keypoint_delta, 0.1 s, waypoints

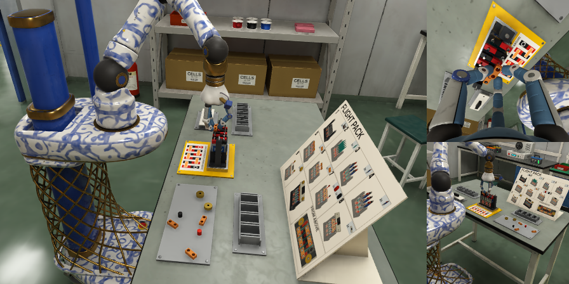R 24 526 949, 2 100 0, -100 2 7, 17, tips 0 -18 146, 14 8 146, -13 8 147. Base. Camera 658, 2 53 85, 100 -4 0

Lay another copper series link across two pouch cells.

R501510499483500503513499501t500504499i499497499m501498499 B500500500
